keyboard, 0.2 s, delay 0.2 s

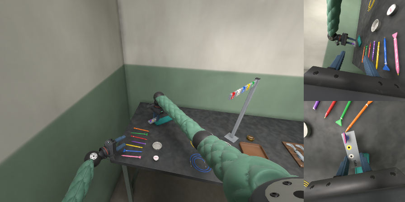R 35 762 910, -11 99 -9, -61 0 79, 31. L -183 707 617, 68 13 72, -8 99 -11, 56. Camera 849, 0 54 84, 100 0 0

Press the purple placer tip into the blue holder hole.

R> d22 f13 w23 i1 e3 l1 x31
